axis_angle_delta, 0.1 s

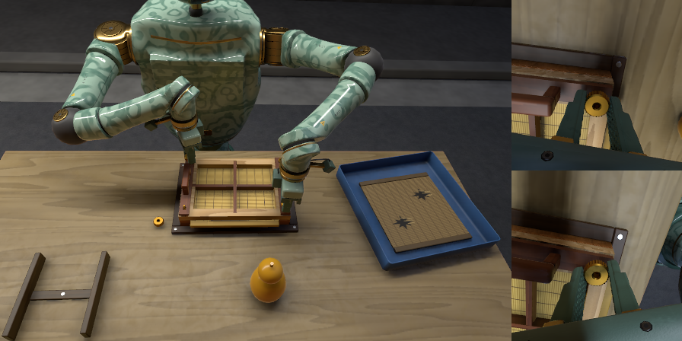R 360 -23 87, 0 0 -100, -92 -40 0, 26. L 528 238 87, 0 -1 -100, 99 -11 0, 25. Base. Camera 1026 94 800, -65 7 -76, 5 100 5

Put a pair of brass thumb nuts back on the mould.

right position: 0.0 0.0 -0.2; gripper: 1.2
left position: 0.1 0.0 -0.2; gripper: 1.2
base: 0.0 0.0 0.0
